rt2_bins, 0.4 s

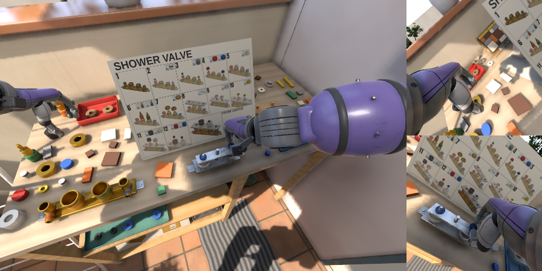R 469 -88 60, 0 0 -100, 94 34 0, 8, tips 18 31 107, 18 62 108, 6 45 63, -10 43 56. L 490 379 142, 0 0 -100, -100 -1 0, 52, tips 15 -13 124, 23 -80 125, 6 -80 126, -10 -40 66. Base. Head 0 52. Camera 173 0 487, 62 0 -78, 0 -100 0

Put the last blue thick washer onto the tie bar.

0 130 130 127 128 128 128 255 128 128 128 128 128 128 128 128 128 128 128 128 128 128 128 128 128 128 116 128 128 128 128 128 128 128 128 128 128 128 128 128 128 128 128 128
